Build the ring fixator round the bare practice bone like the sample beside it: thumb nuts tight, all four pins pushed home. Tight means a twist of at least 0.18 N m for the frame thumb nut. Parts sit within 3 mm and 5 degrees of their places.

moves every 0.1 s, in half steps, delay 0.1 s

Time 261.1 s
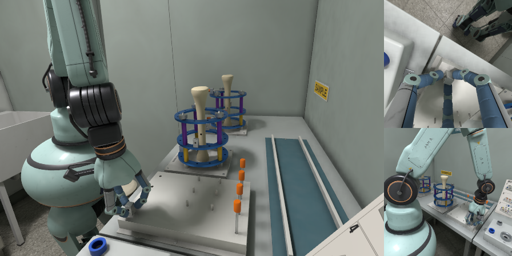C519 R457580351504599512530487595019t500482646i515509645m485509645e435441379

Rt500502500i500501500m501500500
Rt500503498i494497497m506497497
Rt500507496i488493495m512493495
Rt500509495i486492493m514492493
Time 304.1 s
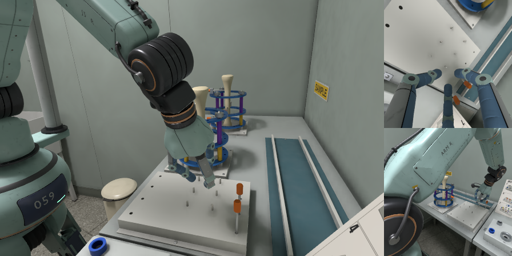C519 R506560349517596520598485488030t500477647i520512647m480512647e426455363

R578500492469490523500
R564500494474492519500
R542500496482496513500
R523500498490498507500
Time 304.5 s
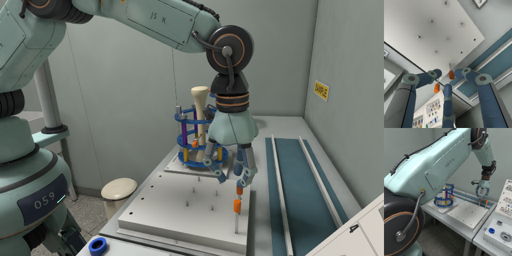C519 R519560347502600502600499495030t500477647i520512647m480512647e439470367

R510500498495498503500
hold
hold
R500500500
hold
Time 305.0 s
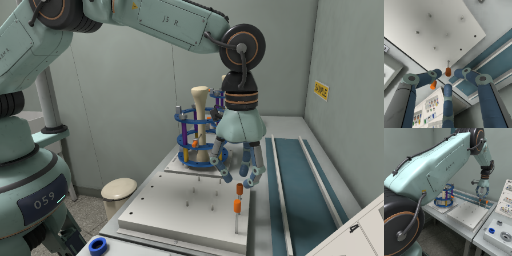C519 R521560347500600500600500496030t500477647i520512647m480512647e440472368

hold
R500514500504500500500
R502528499506500499500
R502532499504500500500
R502526499
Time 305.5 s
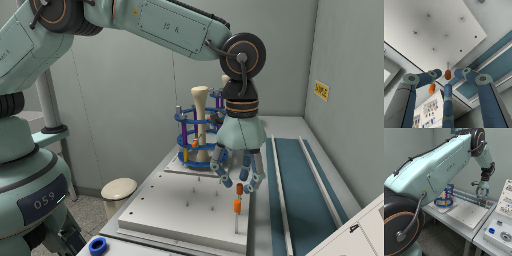C519 R521564347500600503600500496030t500477647i520512647m480512647e441474366

R500514500
hold
hold
Rt500506500i495497500m505497500
